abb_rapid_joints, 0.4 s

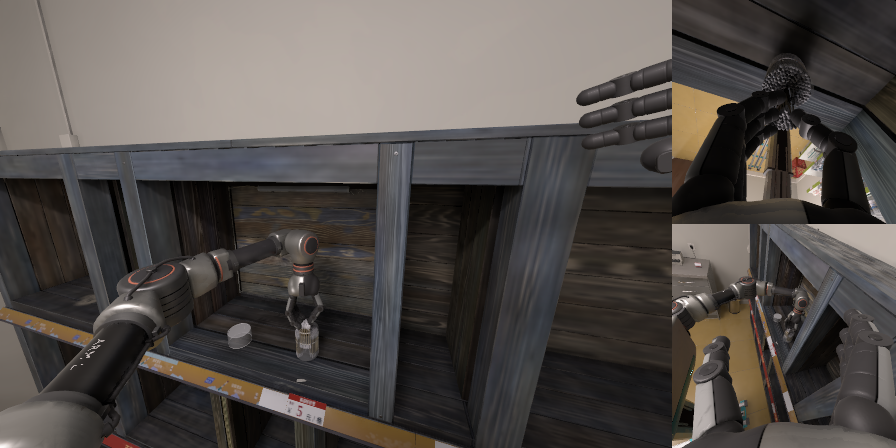R joints 95 33 -14 122 107 -85 104, 394 -104 594, 27 92 -29, 94 -18 29, 126, tips 0 -75 145, 23 74 147, 0 74 147, -23 74 147. L joints 97 43 -93 62 -83 97 -48, 645 349 129, -8 -4 -100, 39 -92 0, 12, tips 0 17 145, 23 -7 146, 0 -13 147, -23 -14 146. Torso joints 899. Base. Head 23 13. Camera 136 36 561, 90 37 -23, 38 -92 0
T_ROB_R: MoveAbsJ [94.6,32.6,-14.5,122.5,106.6,-85.0,103.7], vmax, fine, tool0;
T_ROB_R: g_MoveTo 126.1;
T_ROB_R: Set_thumb [0.0,-75.3,145.1];
T_ROB_R: Set_index [23.0,73.6,146.7];
T_ROB_R: Set_middle [0.0,73.6,146.7];
T_ROB_R: Set_ring [-23.0,73.6,146.7];
T_ROB_L: MoveAbsJ [97.3,43.2,-93.3,61.7,-82.8,97.4,-48.0], vmax, fine, tool0;
T_ROB_L: g_MoveTo 11.9;
T_ROB_L: Set_thumb [0.0,17.0,144.8];
T_ROB_L: Set_index [23.0,-7.3,146.0];
T_ROB_L: Set_middle [0.0,-12.6,146.7];
T_ROB_L: Set_ring [-23.0,-13.9,146.3];
Set_torso [899.1];
Set_base [0.0,0.0,0.0];
Set_head [22.6,13.2];

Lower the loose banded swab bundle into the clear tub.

T_ROB_L: MoveAbsJ [95.4,43.5,-93.5,62.2,-83.3,95.4,-47.7], vmax, fine, tool0;
T_ROB_L: g_MoveTo 0.0;
T_ROB_L: Set_thumb [0.0,14.9,144.1];
T_ROB_L: Set_index [23.0,-7.4,145.9];
T_ROB_L: Set_middle [0.0,-10.3,146.1];
T_ROB_L: Set_ring [-23.0,-13.0,145.9];
Set_base [-0.2,0.0,0.0];
